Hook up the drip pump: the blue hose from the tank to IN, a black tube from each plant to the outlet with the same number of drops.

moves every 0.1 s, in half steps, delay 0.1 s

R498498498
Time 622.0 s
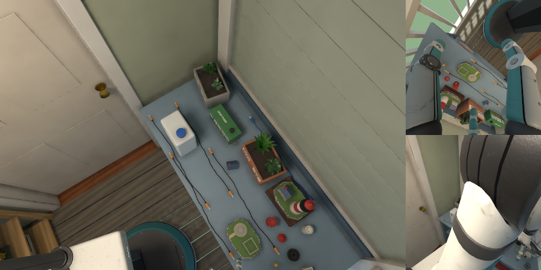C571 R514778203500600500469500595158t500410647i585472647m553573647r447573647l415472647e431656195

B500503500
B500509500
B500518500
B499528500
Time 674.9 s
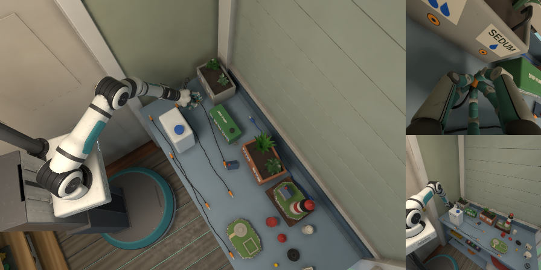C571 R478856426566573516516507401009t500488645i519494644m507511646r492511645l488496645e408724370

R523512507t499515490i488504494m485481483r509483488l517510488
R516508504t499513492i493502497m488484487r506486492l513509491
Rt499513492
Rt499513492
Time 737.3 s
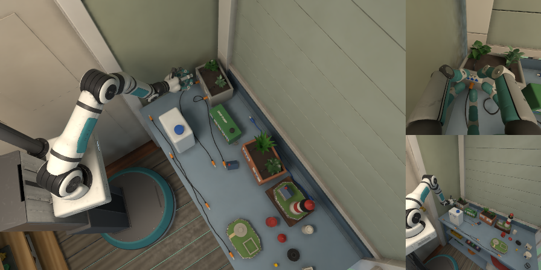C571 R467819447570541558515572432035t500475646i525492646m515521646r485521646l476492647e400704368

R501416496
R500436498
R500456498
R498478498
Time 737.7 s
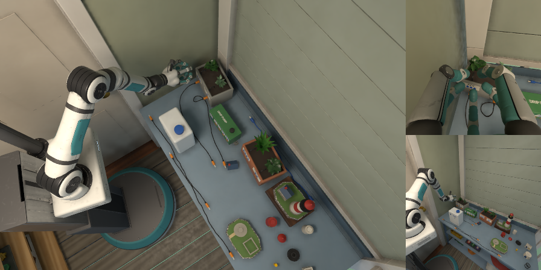C571 R467806447570541558515572432035t500475646i525492646m515521646r485521646l476492647e398694363

R498492498
hold
hold
B500497499
B502490500
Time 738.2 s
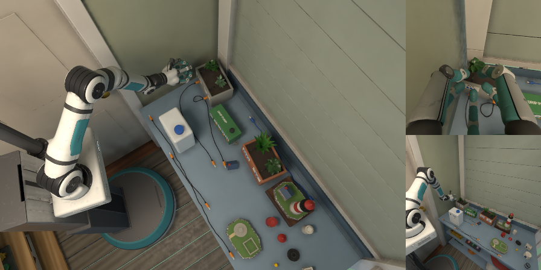C571 R467805447570541558515572432035t500475646i525492646m515521646r485521646l476492647e397692362

B504478500
B506467501
B508457501
B510449501
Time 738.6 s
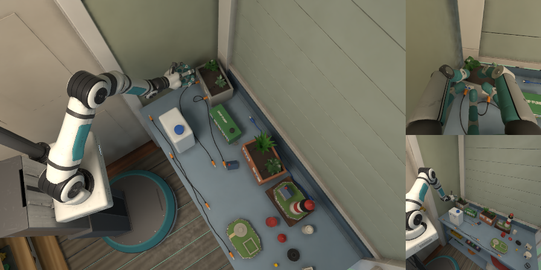C571 R472805437570541558515572432035t500475646i525492646m515521646r485521646l476492647e404692350

B511442500
B511438501
B512437501
B512437501
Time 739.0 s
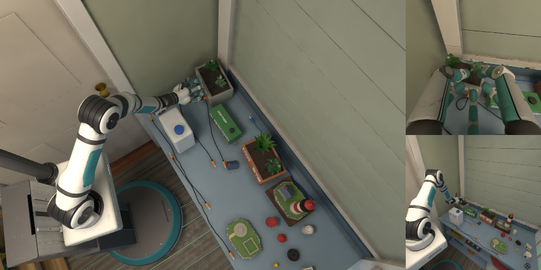C571 R485805414570541558515572432035t500475646i525492646m515521646r485521646l476492647e416692326

B511439501
B510444501
B509450500
B508458500
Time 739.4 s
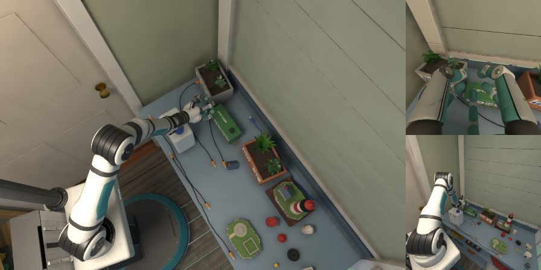C571 R497804391570541559515572432035t500475646i525492646m515521646r485521646l476492647e428693304

B506467501
B504478501
B502490500
hold
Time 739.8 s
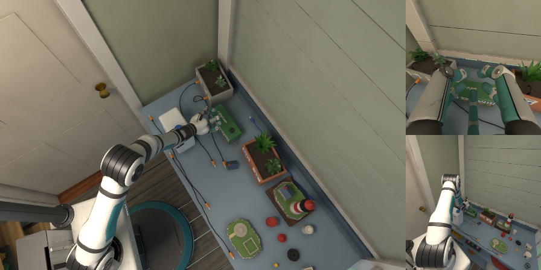C571 R503804380570541559515572432035t500475646i525492646m515521646r485521646l476492647e434693295

hold
hold
hold
hold
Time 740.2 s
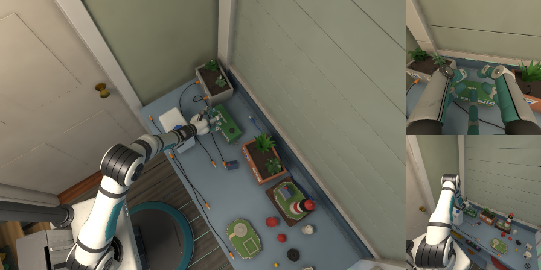C571 R503805381570541559515572432035t500475646i525492646m515521646r485521646l476492647e433693296

hold
hold
hold
R504500484490496497500
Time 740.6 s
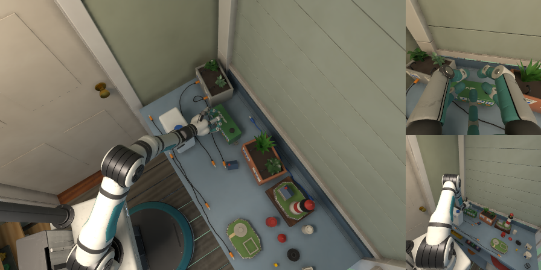C571 R503805380570541559515572432035t500475646i525492646m515521646r485521646l476492647e434692295

R509502469477490491500
R510504461464484485500
R508508459456478482500
R506510456450472481500
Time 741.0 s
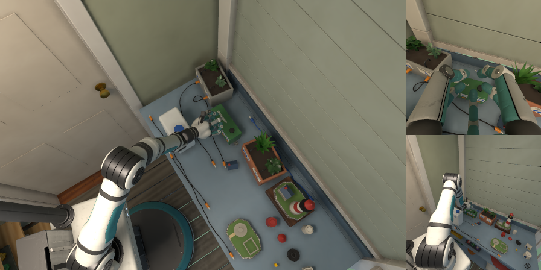C571 R505806374568547556527555421035t500475646i525492646m515521646r485521646l476492647e435689292

R507512454448470482500
R507510454448468482500
R505512454450464483500
R504514456452462483500
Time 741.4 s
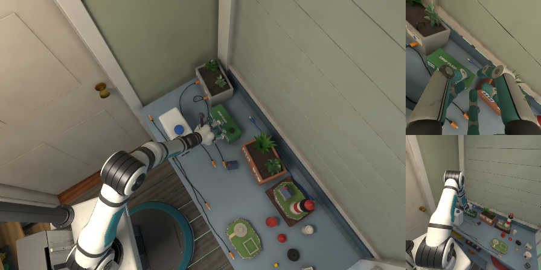C571 R506810365563559551552516416035t500475646i525492646m515521646r485521646l476492647e438685287

R500518456452462483500
R494520459452460485500
R489522464453458487500
R487524468457454488500
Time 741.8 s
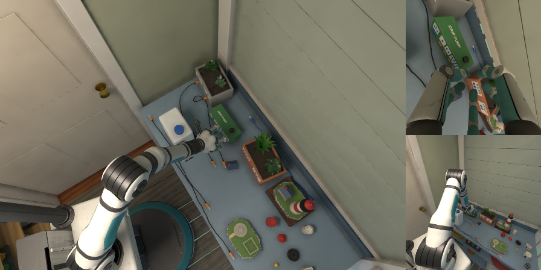C571 R506814356556569545575481436035t500475646i525492646m515521646r485521646l476492647e439684284

R482526469459452488500
R480528473459452490500
R477530478461450490500
R474528482463448491500
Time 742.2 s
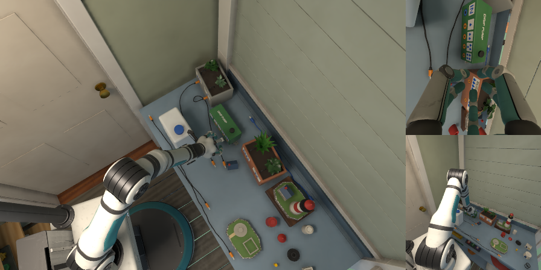C571 R502821350546579541589460476035t500475646i525492646m515521646r485521646l476492647e441684283

R472528484465446491500
R471528488469446493500
R471528490471444494500
R471528490471444494500
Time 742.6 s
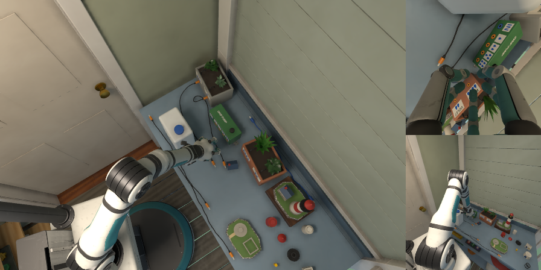C571 R495828347535586536586455524035t500475646i525492646m515521646r485521646l476492647e442686285

R471528490473442494500
R469530491473436494500
R465534491472430496500
R467532491476432497500
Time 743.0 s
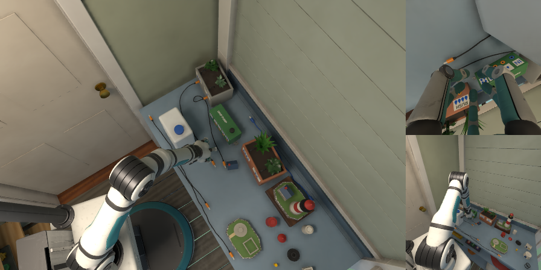C571 R488835346523592531561461569035t500475646i525492646m515521646r485521646l476492647e443689287

R471528494482438497500
R471528494484438500500
R471530494486436500500
R471532492488436500500
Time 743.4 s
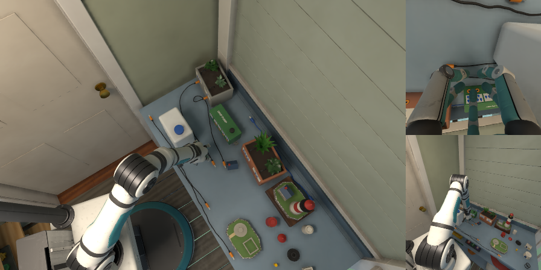C571 R482842345511596525520473594035t500475646i525492646m515521646r485521646l476492647e445694289

R473530494488436500500
R475532494490436503500
R477532495493438503500
R481530493495446503500
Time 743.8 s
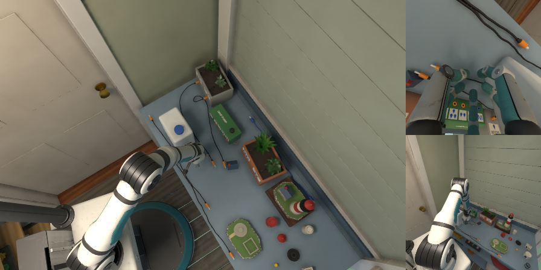C571 R475850344498598519473481594035t500475646i525492646m515521646r485521646l476492647e447700292

R485530494495454503500
R490534497498472502500
R494536497498490502500
R496524497
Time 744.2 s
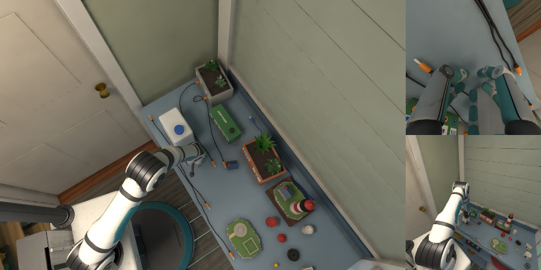C571 R473858343491598515449483584035t500475646i525492646m515521646r485521646l476492647e448708295

hold
hold
hold
hold
R498498498
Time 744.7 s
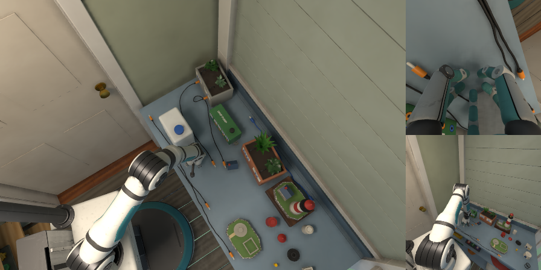C571 R472860343491599515449483584035t500475646i525492646m515521646r485521646l476492647e449709295

hold
R496498499
hold
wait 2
R493498507
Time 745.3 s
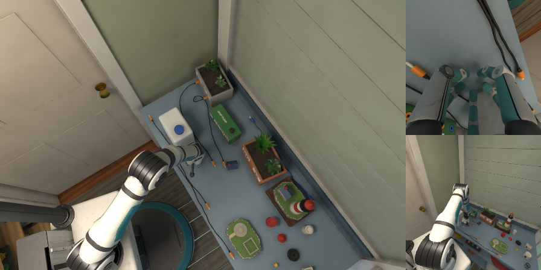C571 R472860343491599515449483584035t500475646i525492646m515521646r485521646l476492647e448709295

R488498516
R485498520
R485498522
R480498527
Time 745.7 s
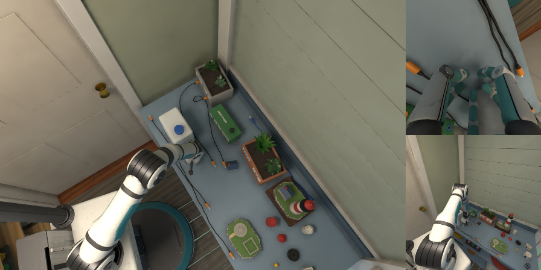C571 R470860347491599514449483584035t500475646i525492646m515521646r485521646l476492647e447709297

R474498539
R469498548m500506501r500505501
R466498552m500507502
R466498550m500509502r500507502
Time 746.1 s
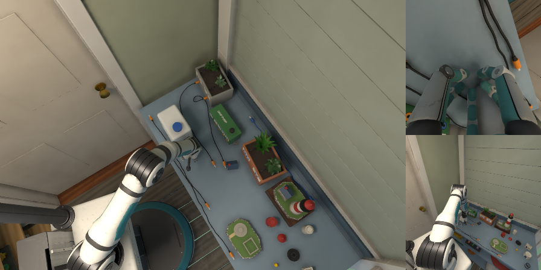C571 R466860354490598516449481584030t500475646i525492646m515515645r485516645l476492647e443712300

R469496548m500509502r501508502
R469498546m500510502r501509502
R469498544r501509501
R477498535m499509501
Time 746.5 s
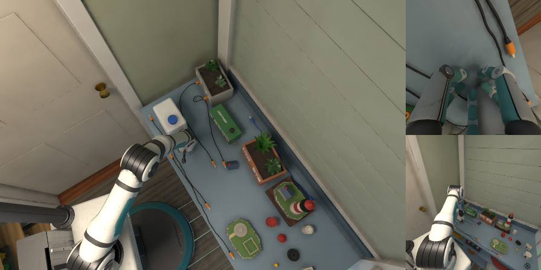C571 R460860362490598516449481584032t500475646i525492646m516518646r485518646l476492647e439713303

R485494522m499508501r500508501
R501488496m499507501
R513482478
R512486475m501500500r499501500
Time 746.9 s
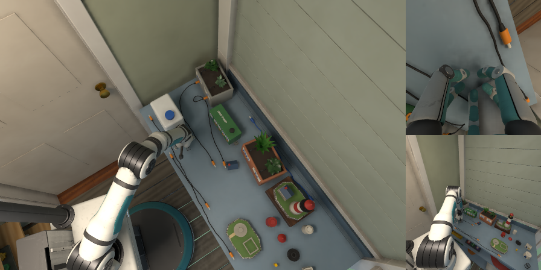C571 R458859366491598515449482584040t500475646i525492646m514526647r486525647l476492647e438713304

Rm501495499r499496499
R501498496m501494499r500495499
hold
hold
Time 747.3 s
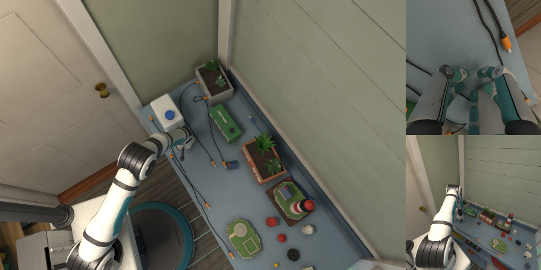C571 R460858364491598515449483584037t500475646i525492646m516522647r485523647l476492647e438712303

hold
R505478491500494498500r500499500
R516460484501484496500
R534458475497466492500
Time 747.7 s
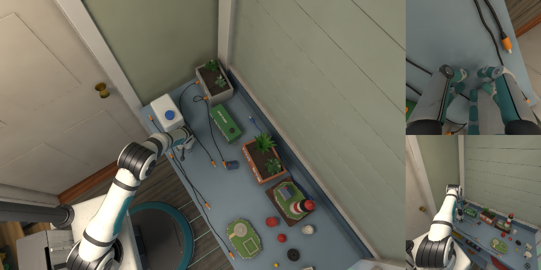C571 R461855363491599514445483582035t500475646i525492646m515521647r485521646l476492647e438708302

R550470463494450489500
R561478456490442488500
R565484453488438488500
R565486453488438488500
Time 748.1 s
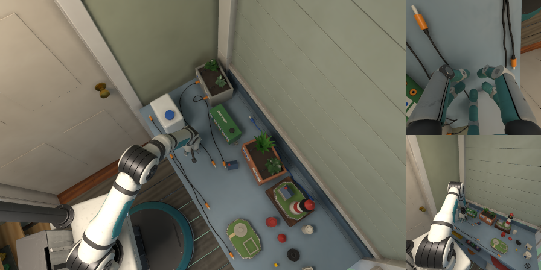C571 R472850354495600506418492556035t500475646i525492646m515521647r485521646l476492647e443706298

R566486451485438490500
R563488453483440489500
R561490456483444491500
R552498461483450493500
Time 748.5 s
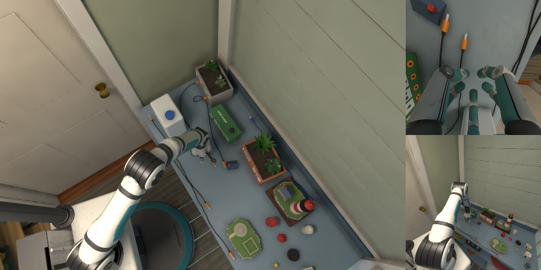C571 R487847344502600494401503513035t500475646i525492646m515521647r485521646l476492647e447706295

R543506468484458496500
R526518477490474497500
R514526488496490499500
R503518492498498500500
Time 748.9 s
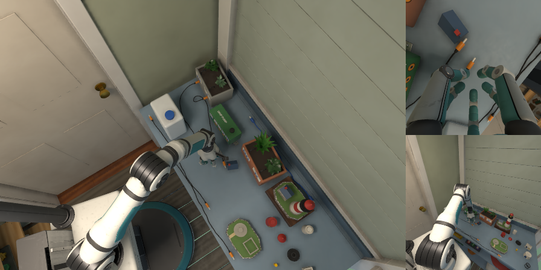C571 R496850338507599486401505487035t500475646i525492646m515521647r485521646l476492647e450711295

hold
hold
R498498498
R500502498
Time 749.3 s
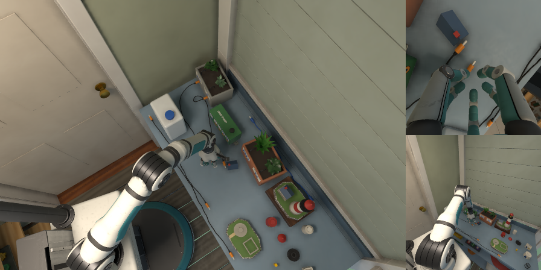C571 R496852338507599486401505486035t500475646i525492646m515521647r485521646l476492647e450712295

R508522501
R516544504
R512548502
R504540499500500500500
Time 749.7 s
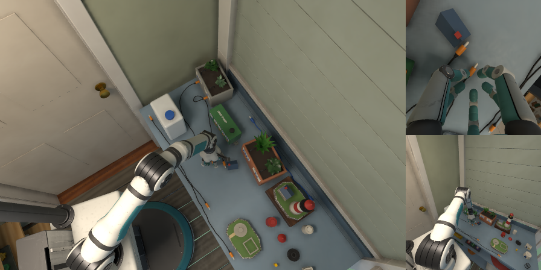C571 R498858339507599485401505486035t500475646i525492646m515521647r485521646l476492647e452720296

R498526498
R496516497
R498508498
R498506498
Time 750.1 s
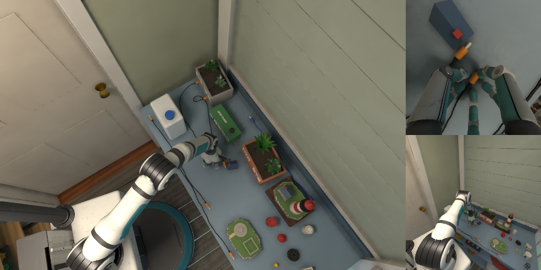C571 R498864339507599485401505486035t500475646i525492646m515521647r485521646l476492647e453723297

R498504498
R498504498
R498504500
R498504500i499501500
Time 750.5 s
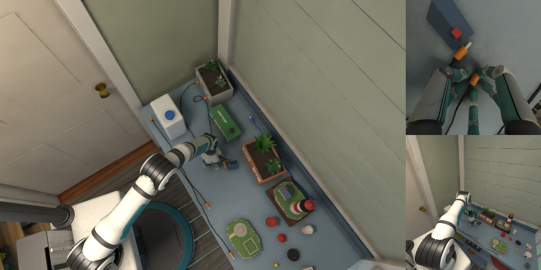C571 R498865339507599485401505486035t500475646i526492646m515521647r485521646l476492646e453725297

Ri498501500
Rr499500501l499500501
Ri497501500
Ri496501500r498500501
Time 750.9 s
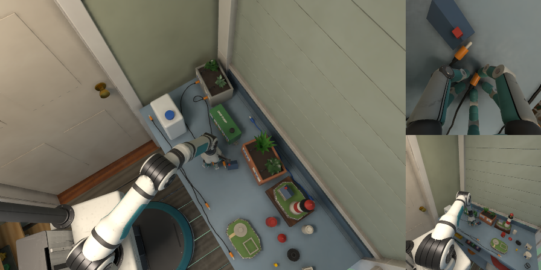C571 R498865339507599485401505486035t500475646i526492647m515521647r486521646l477492646e453725297

Rl498500501
hold
Rr499499500l499501500
Rt500504500i498500499m497497500r501496500l503501500
Rt500505500i499500499m497496500r502496500l504502500
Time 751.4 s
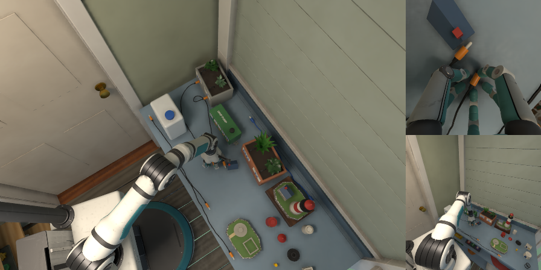C571 R498865339507599485401505486035t500475646i526492647m515521647r486520646l476492646e453725297

Rm497496500
Rt500505500i499500500m497496500r503496500l504501500
Rt500505500i499500500m497496500l504501500
Rt500505500i499500500m497496500r503497500l504501500
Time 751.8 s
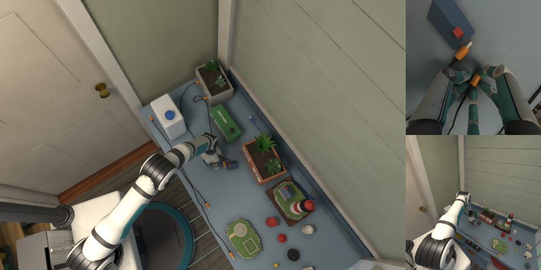C571 R498865339507599485401505486023t500481647i527492647m512517647r488516646l481494646e453725297

Rt500505500m497495500r503496500l504501500
R499502496t500505500m497495500l504502501
Rt500505500m497495500r502496501l504502501
Rt500500499m496495500r499501500l504502500
